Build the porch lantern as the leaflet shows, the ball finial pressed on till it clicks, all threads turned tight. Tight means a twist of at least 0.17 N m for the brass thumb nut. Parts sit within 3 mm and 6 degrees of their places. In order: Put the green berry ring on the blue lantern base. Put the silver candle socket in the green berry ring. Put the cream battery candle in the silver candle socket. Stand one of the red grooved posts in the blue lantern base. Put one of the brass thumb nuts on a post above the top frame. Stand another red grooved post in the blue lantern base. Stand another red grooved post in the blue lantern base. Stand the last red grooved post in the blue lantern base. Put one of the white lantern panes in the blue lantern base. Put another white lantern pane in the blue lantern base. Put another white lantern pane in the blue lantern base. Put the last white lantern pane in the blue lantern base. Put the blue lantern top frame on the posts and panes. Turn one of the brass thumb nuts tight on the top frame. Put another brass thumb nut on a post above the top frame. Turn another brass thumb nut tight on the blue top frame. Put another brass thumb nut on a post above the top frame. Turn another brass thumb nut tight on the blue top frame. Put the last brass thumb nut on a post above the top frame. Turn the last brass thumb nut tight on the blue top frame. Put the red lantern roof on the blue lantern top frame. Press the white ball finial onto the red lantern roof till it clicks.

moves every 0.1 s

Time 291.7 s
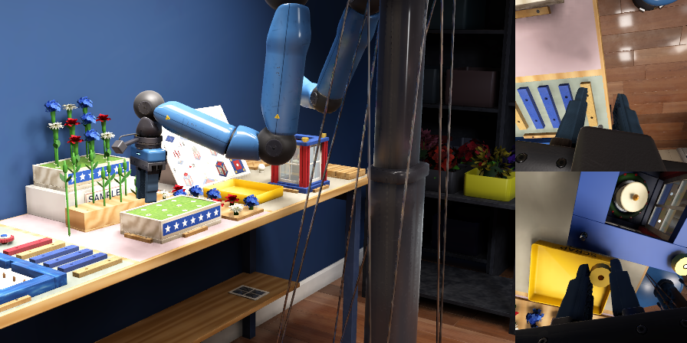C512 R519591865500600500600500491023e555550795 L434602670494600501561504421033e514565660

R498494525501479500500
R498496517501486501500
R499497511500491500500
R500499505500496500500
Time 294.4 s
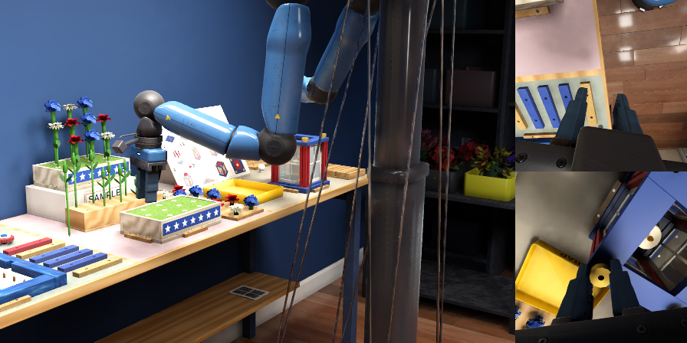C512 R518595874500600500599500513023e553545802 L434602670494600501561504421033e514565660

R500501500500545500500
R500501500500555500500
R500501500500557500500
R500501500500557500500
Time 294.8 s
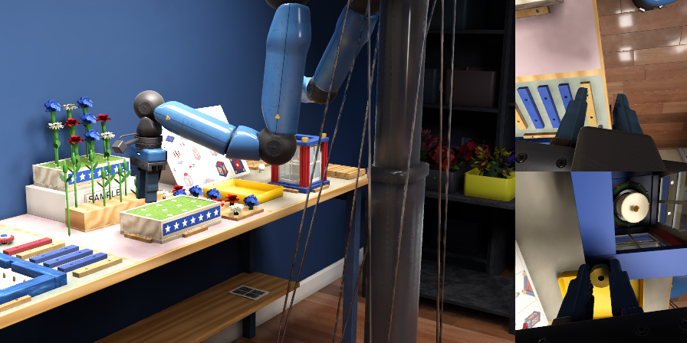C512 R518595874500600500586500450022e553545802 L434602670494600501561504421033e514565660

R500501500500557500500
R500501500500557501500
R500501500500557501500
R500501500500557500500
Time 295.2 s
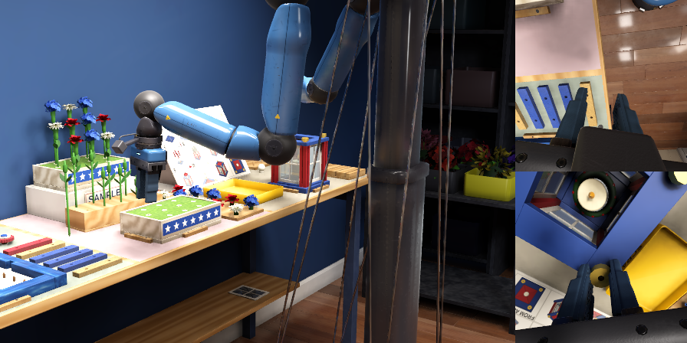C512 R518595874500600500507501400022e553545802 L434602670494600501561504421033e514565660

R500501500500558500500
R499501500500558501500
R499501500500557501500
R500501500500557501500
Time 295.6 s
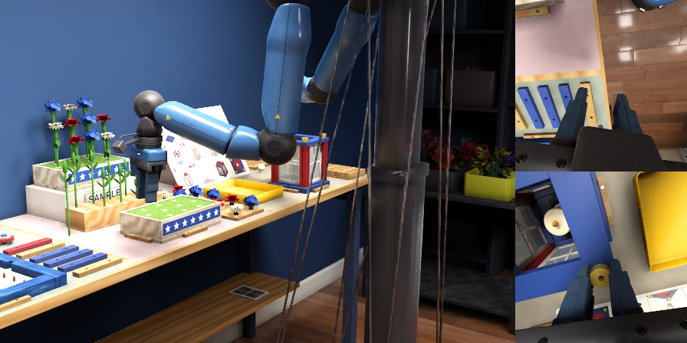C512 R518595874500600501428500431022e553545802 L435602670494600501561504421033e514565660

R500501501500557501500
R500501501500557501500
R500501501500557501500
R500501501499557501500
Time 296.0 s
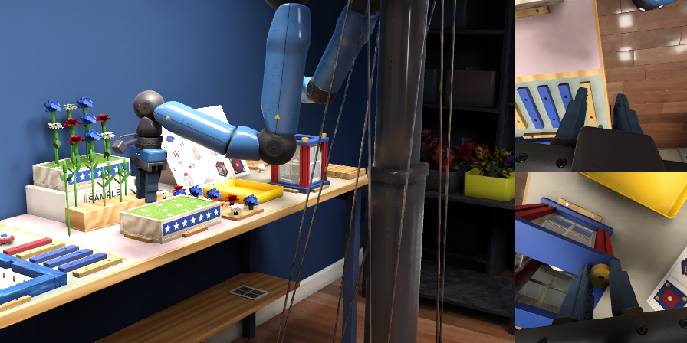C512 R518595874500600501401500511022e553545802 L434602670494600501561504421033e514565660

R500501501500557501500
R500501501500557501500
R500501501500558501500
R500501501500558501500
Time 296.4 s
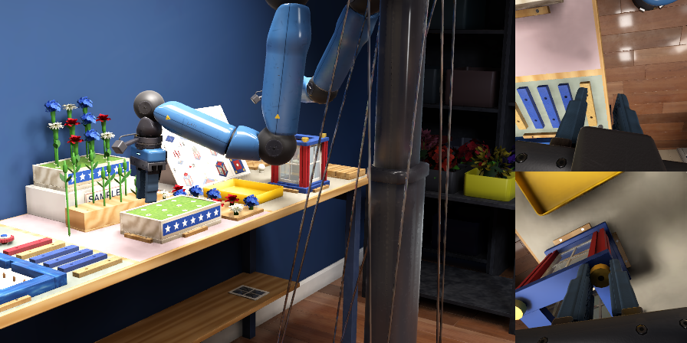C512 R518595874500600500445500583022e553545802 L434602670494600501561504421033e514565660

R500501501500557501500
R500501501500557501500
R500501501500553500510
R500501501500533500509
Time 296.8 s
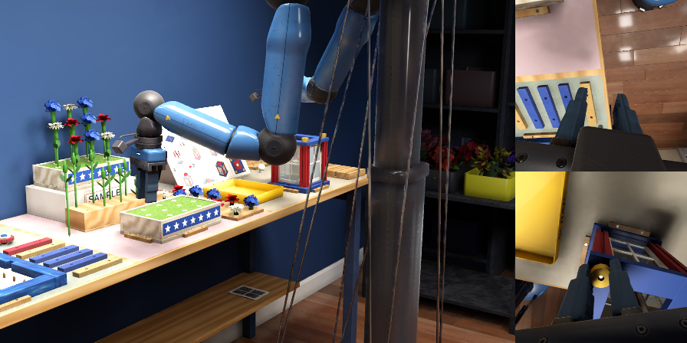C512 R518595874500600500526500597022e553544802 L434602670494600501561504421033e514565660

hold
hold
R500501500500500500500
hold
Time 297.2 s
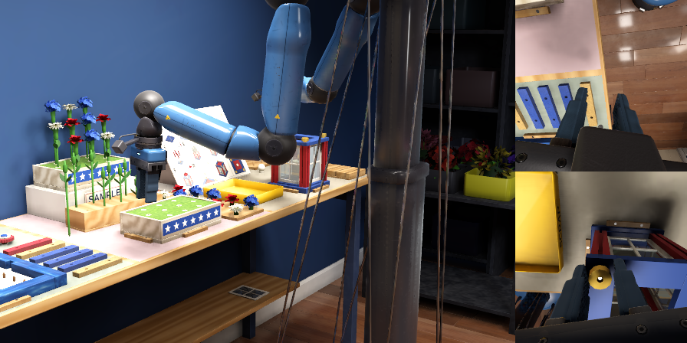C512 R518596874500600500536500593031e553545802 L434602670494600501561504421033e514565660

R500499499500496500500
R500498499500476500500
R500497500500454500500
R500498500500445500500
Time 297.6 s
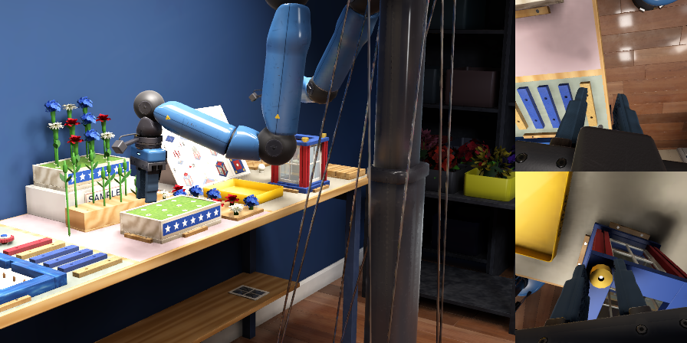C512 R518595874500600500500500600031e553545802 L434602670494600501561504421033e514565660

R500499500500443500500
R500500500500442500500
R500500500500443500500
R500500500500443500500
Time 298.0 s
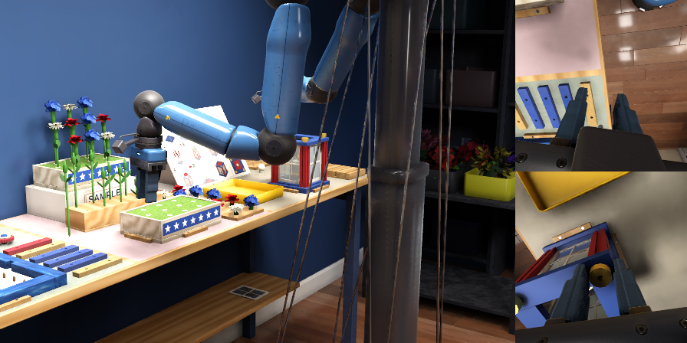C512 R518595874500600500431500572031e553545802 L434602670494600501561504421033e514565660

R500499500500443500500
R500499500500443500500
R500500500500443500500
R500500500500443500500
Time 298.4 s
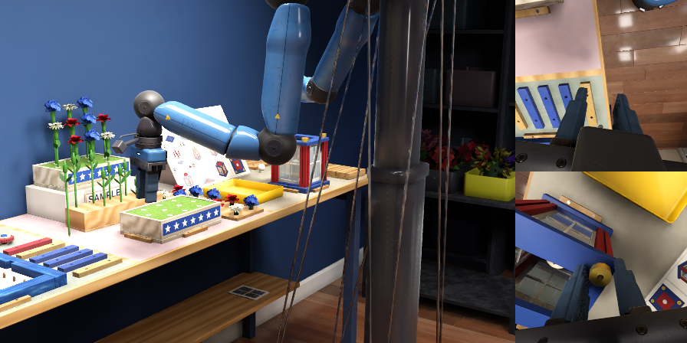C512 R518595874500600500401500483031e553545802 L434602670494600501561504421033e514565660

R500500500500443500500
R501499500500443500500
R501499500500443500500
R500500499501443500500
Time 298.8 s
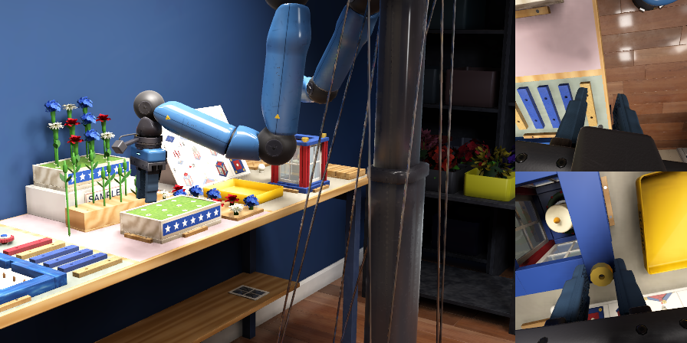C512 R518595874500600500449500414031e553544802 L434602670494600501561504421033e514565660

R500500499501443500500
R500500500500442500500
R500499500500443500500
R500500500500443500500
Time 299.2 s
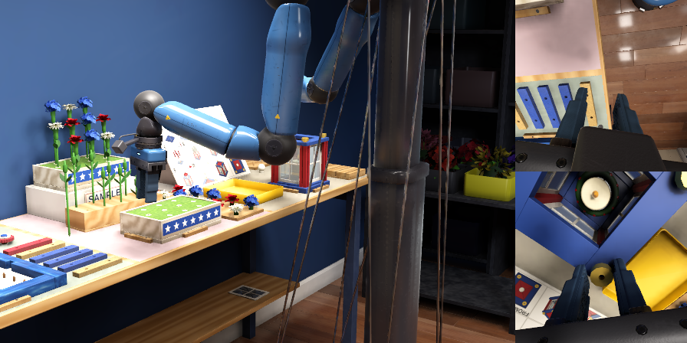C512 R518595874499600500524500403031e553545802 L434602670494600501561504421033e514565660

R500500500500443499500
R500500500501443500500
R500500500501443500500
R501500500500443500500
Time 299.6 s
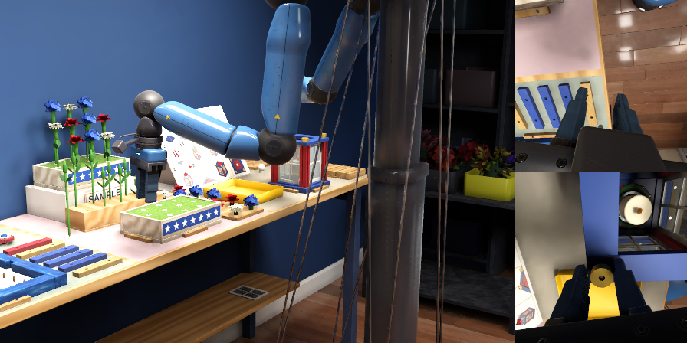C512 R518595874500600501594501465031e553545802 L434602670494600501561504421033e514565660

R500499500500447500469
R500499500500467500500
R500500500500488500500
hold
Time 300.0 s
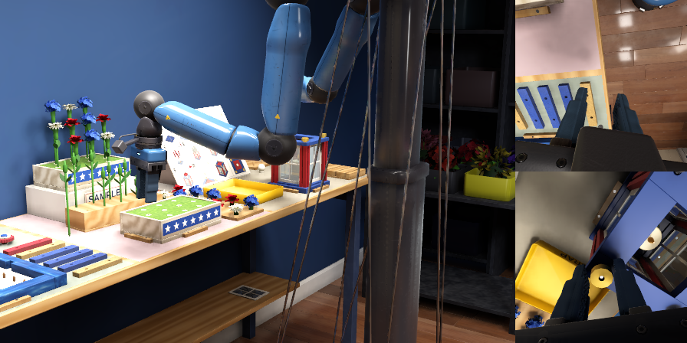C512 R518595874500600500599500516031e553545802 L434602670494600501561504421033e514565660

hold
hold
R500499499500505500500
R500499499500525500500
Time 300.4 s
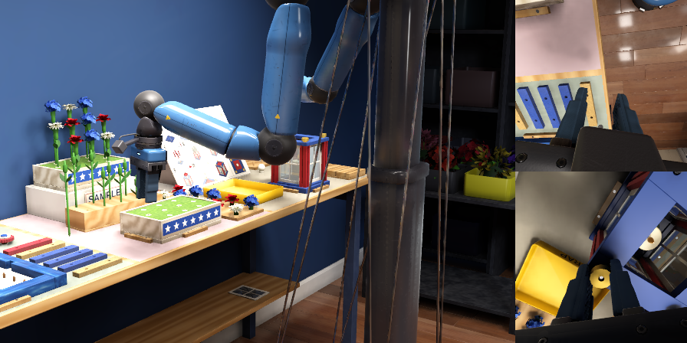C512 R518595874500600500599500513024e553545802 L434602670494600501561504421033e514565660

R500499499500546500500
R500500499500555500500
R500500499500556500500
R499499500500557500500
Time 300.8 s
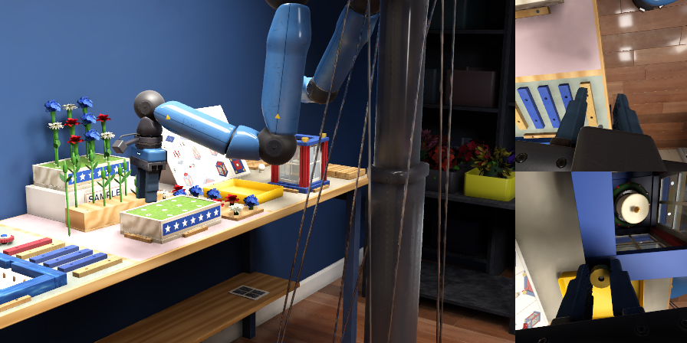C512 R518595874500600500581500441024e553545802 L435602670494600501561504421033e514565660

R499499500500558500500
R499499500500557501500
R499499500500557501500
R499500500500557500500
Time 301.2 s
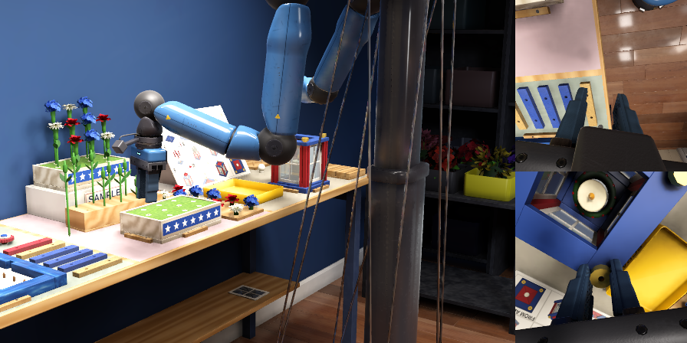C512 R518595874500600500517500401024e553545802 L435602670494600501561504421033e514565660

R499500500500557500500
R499499501500557501500
R499499501500557501500
R499499501500557501500
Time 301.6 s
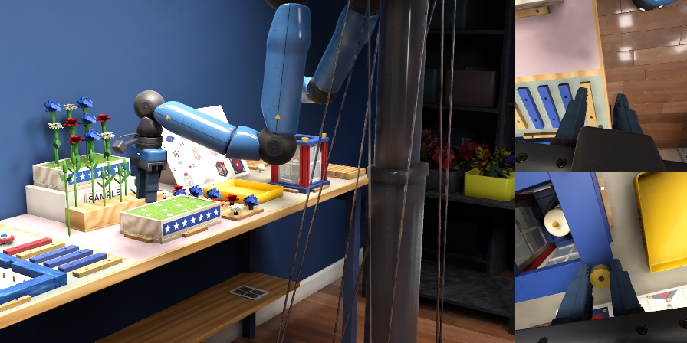C512 R518595873500600500428500431024e553545802 L434602670494600501561504421033e514565660

R499499501500557501500
R499500501500558501500
R499500501500557501500
R499500502500557501500
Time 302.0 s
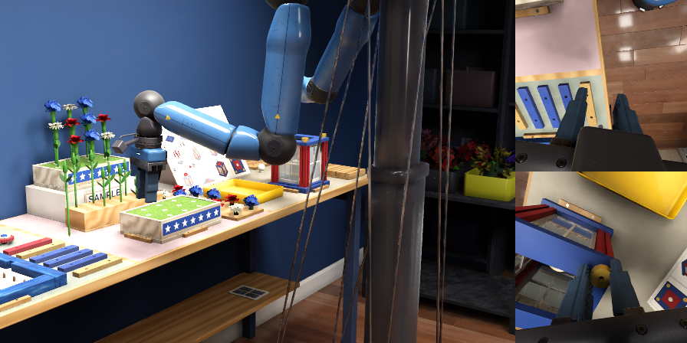C512 R518595873500600500401500511024e553545802 L434602670494600501561504421033e514565660

R500500502500557501500
R500500501501558501500
R500499501501558500500
R500499501500557500500
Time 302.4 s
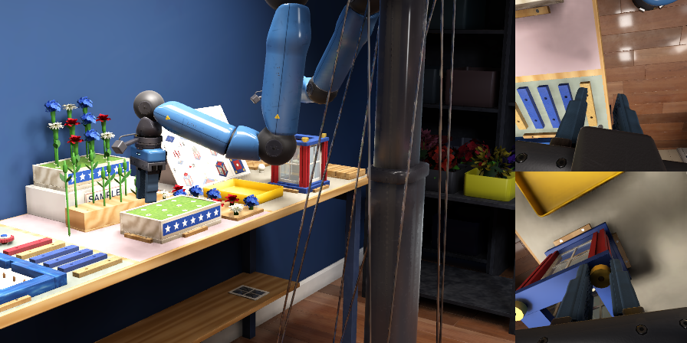C512 R518595874500600500445500584024e553545802 L434602670494600501561504421033e514565660

R500500501500557501500
R501500501500557500500
R501500501500553500500
R501500500500533500500
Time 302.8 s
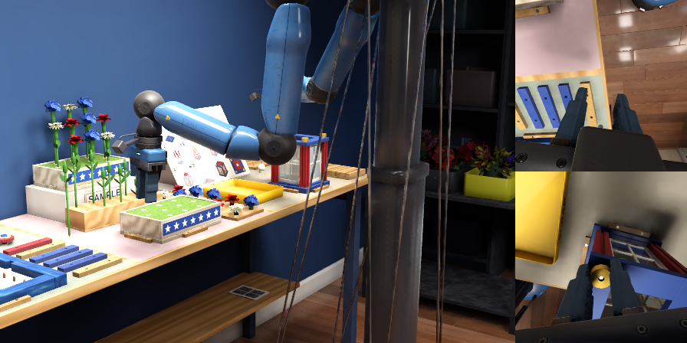C512 R518595874500600500526500597024e553545802 L434602670494600501561504421033e514565660

R501499500500512500500
hold
hold
R501499500500499500510
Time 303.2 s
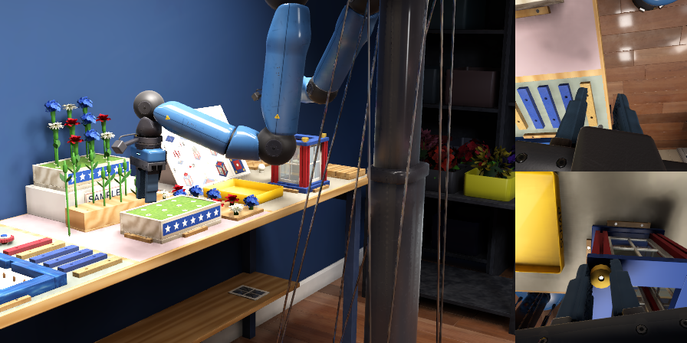C512 R518595874500600500536500593024e553545802 L434602670494600501561504421033e514565660

R501499500500500500508
R501499500500500500500
hold
hold
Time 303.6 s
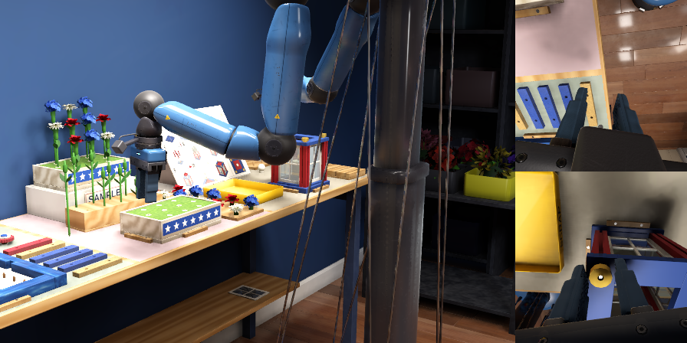C512 R518595874500600500536500593033e553545802 L434602670494600501561504421033e514565660

R500500500
R499500500500496500500
R499500500500476500500
R500500499500454500500
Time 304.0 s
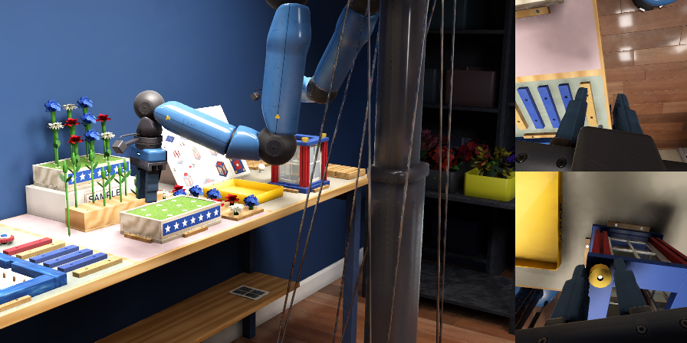C512 R518595874500600500520500598032e553545802 L434602670494600501561504421033e514565660

R500500499500445500500
R500500500500443500500
R500499500501443500500
R501499500501443500500
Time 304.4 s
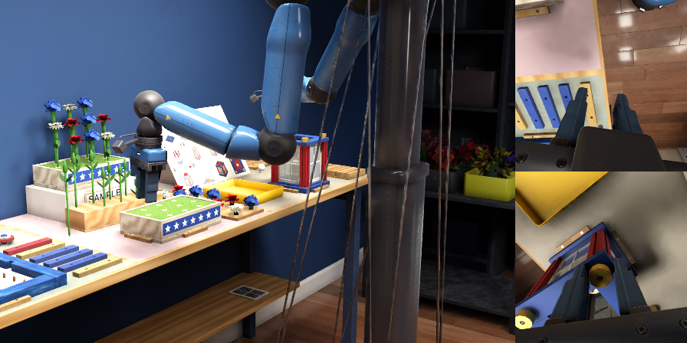C512 R518595874500600500448500586032e553545802 L434602670494600501561504421033e514565660

R500500500500443500500
R500500500500443500500
R500500500500443499500
R501500500500443499500
